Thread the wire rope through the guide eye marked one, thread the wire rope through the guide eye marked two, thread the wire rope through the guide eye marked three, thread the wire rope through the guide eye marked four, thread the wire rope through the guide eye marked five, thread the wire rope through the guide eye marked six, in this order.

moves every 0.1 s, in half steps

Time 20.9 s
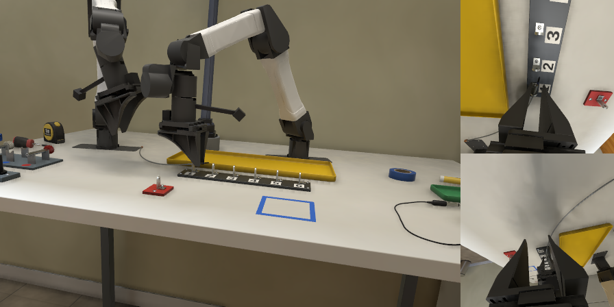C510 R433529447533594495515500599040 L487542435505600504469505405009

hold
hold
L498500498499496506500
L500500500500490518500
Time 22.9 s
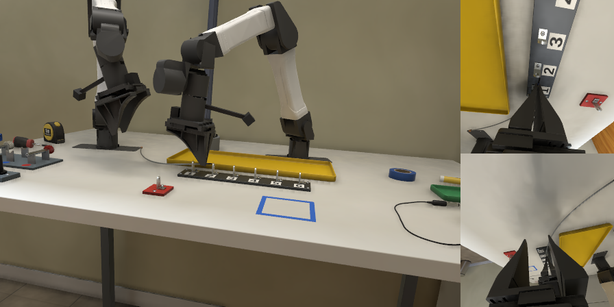C510 R433529447533594495515500599040 L489543435496600505473504404002

L492500501496510479500
L490502503499508486500
L490502503499506492500
hold
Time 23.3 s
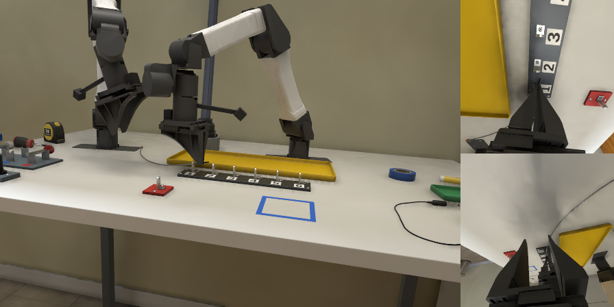C510 R433529447533594495515500599040 L488542436505600503469505405002

L496504500500500498521
hold
hold
hold
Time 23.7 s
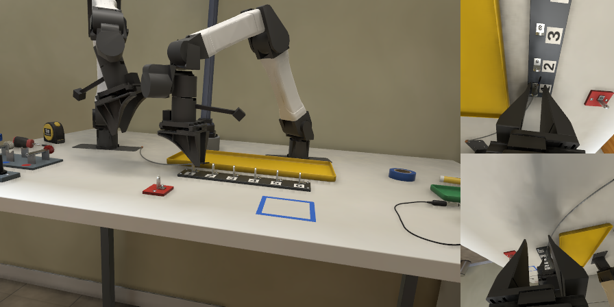C510 R433529447533594495515500599040 L488542436505600504469505405023

L500500500500500502500
L500498498501500508500
L500496500504498515500
L500494498506498523500
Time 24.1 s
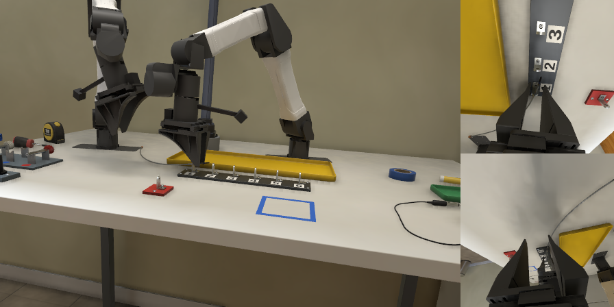C510 R433529447533594495515500599040 L488542435498600506469505405023

L498494498507498527500
L498494498505498525500
L498496498504500519500
L500498500503500510500
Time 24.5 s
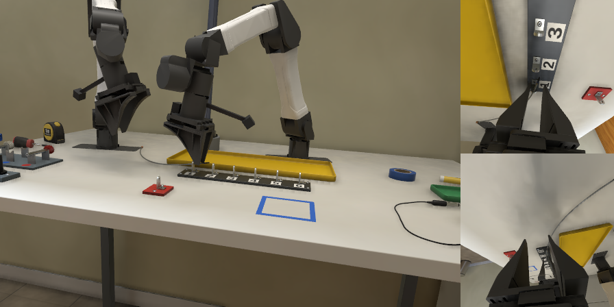C510 R433529447533594495515500599040 L487542435484598510469505405023

hold
L500498498500500502500
hold
hold
L500496500
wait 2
L502500500499500494500
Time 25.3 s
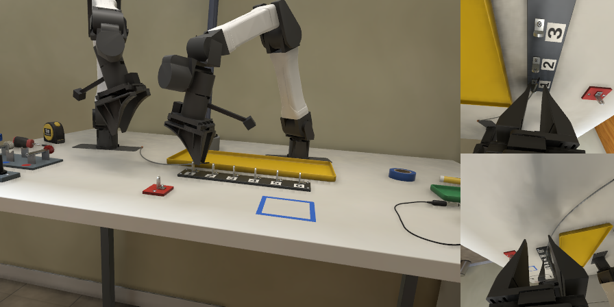C510 R433529447533594495515500599040 L487542435483598510469505405023

L502502502496502485500
L502504500494502479500
L500504500494502477500
L500502500494502479500
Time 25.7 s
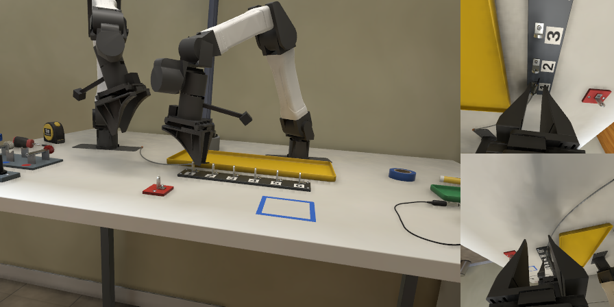C510 R433529447533594495515500599040 L488542435495600507469505405023

L500502500496502483500
L500502502497502490500
L500502500499500494500
L500500500498500496500
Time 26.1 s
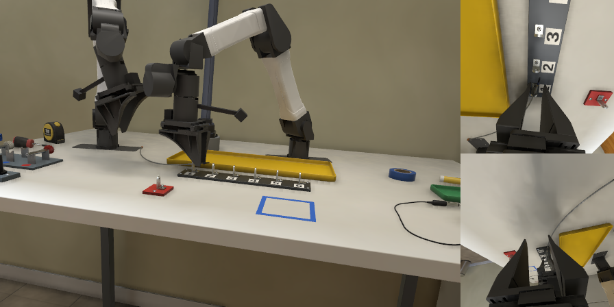C510 R433529447533594495515500599040 L488542435503600504468505405023

hold
hold
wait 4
L500502502500500498482
hold
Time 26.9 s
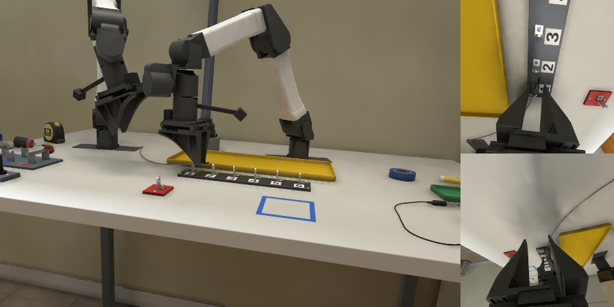C510 R433529447533594495515500599040 L488542435504600504468505405023

L500502500
hold
L500502502502496504500
L502502502501492512500
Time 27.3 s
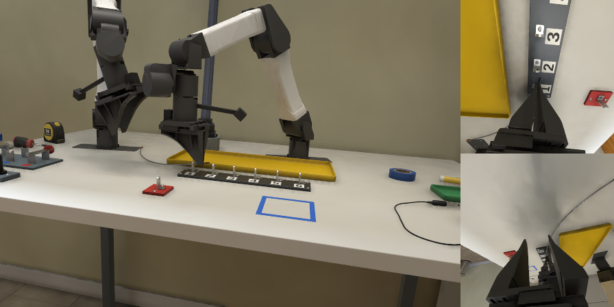C510 R433529447533594495515500599040 L488542435503600504469505405002

L504500502502488516500
L504500502502486518500
L504502502502486518500
L504502502502486518500
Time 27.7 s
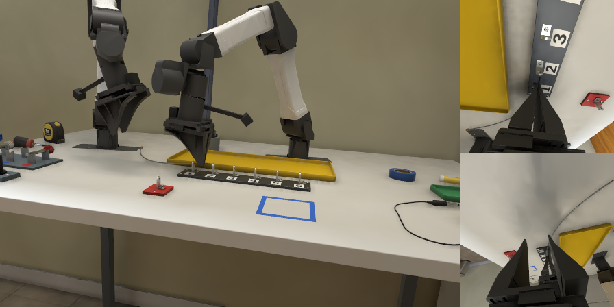C510 R433529447533594495515500599040 L489543436491599506477503403002

L506500501502490514500
L512498497
L521498496
L529498493
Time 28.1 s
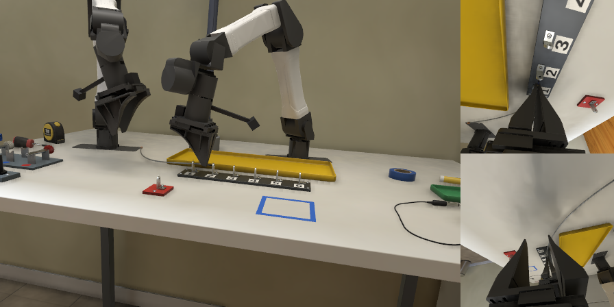C510 R433529447533594495515500599040 L491543436485599506481503402002

L527496495
hold
hold
hold
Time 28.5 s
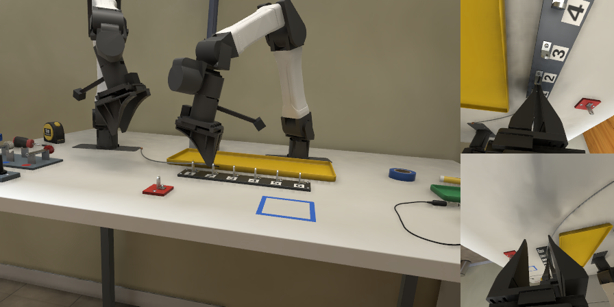C510 R433529447533594495515500599040 L493543435484599507481503402002

L502498500500500500508
L498500502
L498500502500500498500
L496500502498500496500
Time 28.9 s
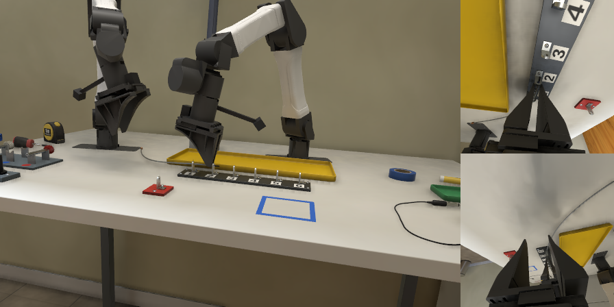C510 R433529447533594495515500599040 L493543436484599507480504402010

L486500502497500488500
L476502503496500477500
L476504503497502476500
L481504506498502480500
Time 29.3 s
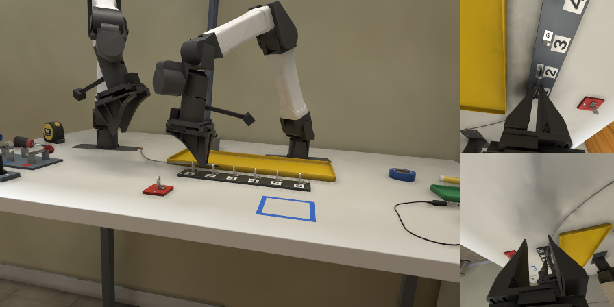C510 R433529447533594495515500599040 L489543436497600504480503402010

L487502505500500484500
L490504503499500490500
L494504501
L498502502500500498500
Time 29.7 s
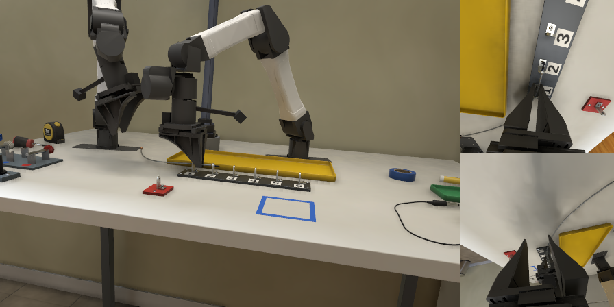C510 R433529447533594495515500599040 L488544437504600504480504402010

hold
L498500500500500500495
hold
hold
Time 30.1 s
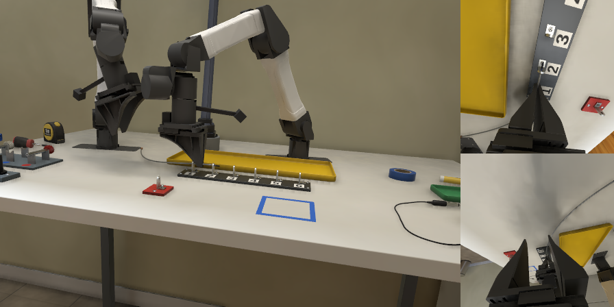C510 R433529447533594495515500599040 L488543436504600504480504402002

hold
L500504500
L517502496
L533502495500500500500
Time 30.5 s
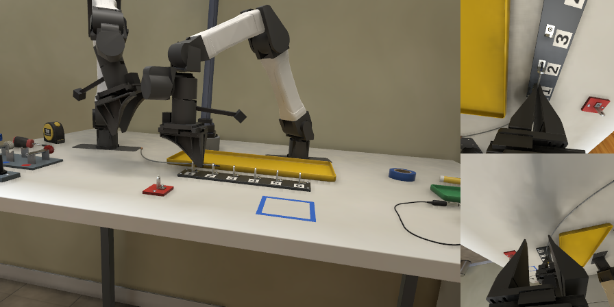C510 R433529447533594495515500599040 L489544436504600503480504402002

L541498494
L539498494
L526498497
L514498499500500500520
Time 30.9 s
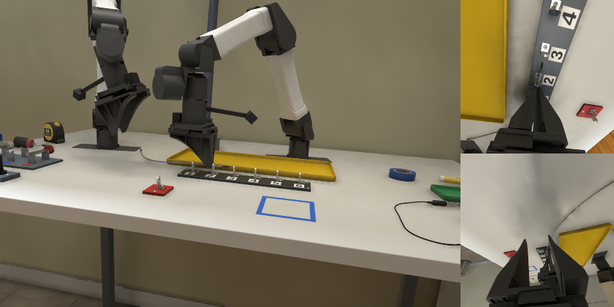C510 R433529447533594495515500599040 L494544435503600503480504402002

hold
hold
hold
hold
hold
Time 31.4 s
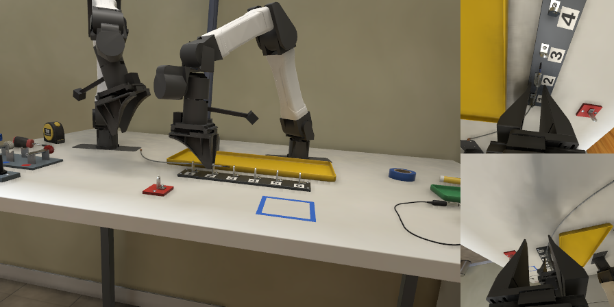C510 R433529447533594495515500599040 L494544435502600503480503402022

L524496501502498496500
L536496498502496498500
L532496497
L520496500500498500500
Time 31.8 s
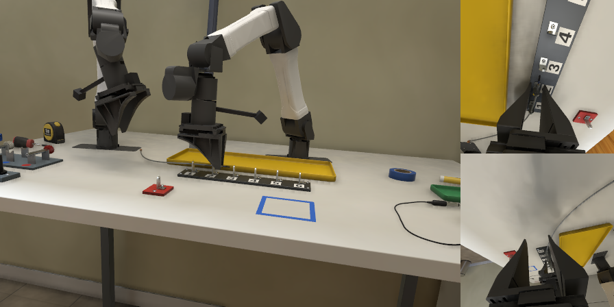C510 R433529447533594495515500599040 L499543434503600504483505402022

hold
L504498500
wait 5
L502496498500500500484
hold
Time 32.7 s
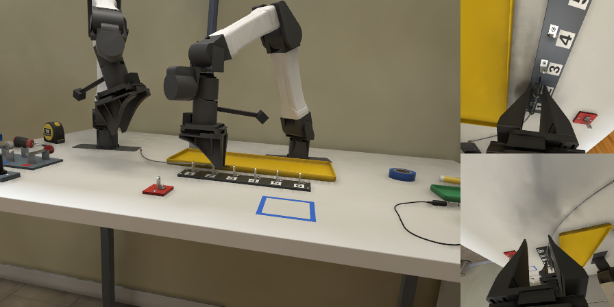C510 R433529447533594495515500599040 L500543435504600505483505402021

hold
hold
L502498498500500504497
L506498497501502506500
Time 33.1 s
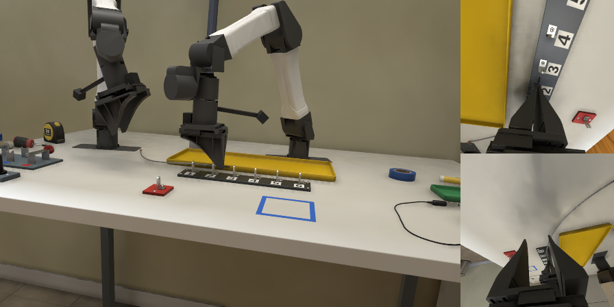C510 R433529447533594495515500599040 L500543434503600504483504402002

L512498497501504506504
L519498496
L527498495
L535496494
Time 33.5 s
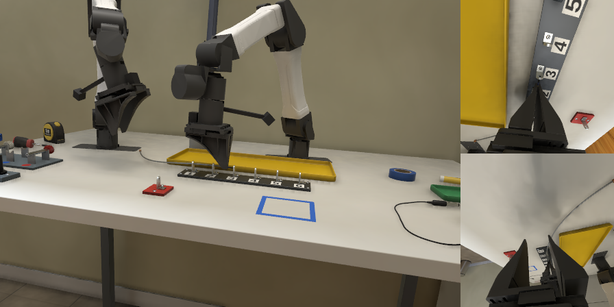C510 R433529447533594495515500599040 L503544433500600504481504402002

L531496495
L516496498
hold
R500500500
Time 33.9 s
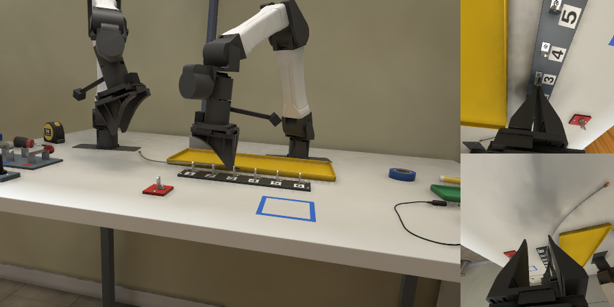C510 R433529447533594495515500599040 L506543433499600505480504402002

hold
hold
L506498499500498496508
L500498500
L498500500
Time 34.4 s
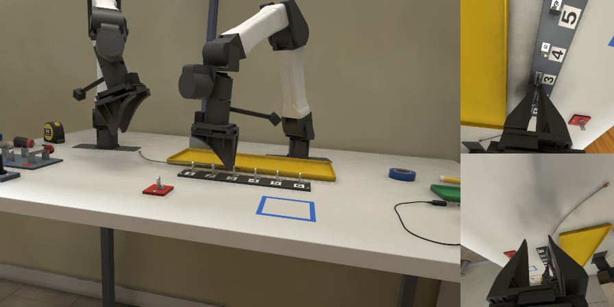C510 R433529447533594495515500599040 L506543433500600505481505402010

L496502500500500496500
L486502502501502494500
L471502505499502494500
L471500505499500494500
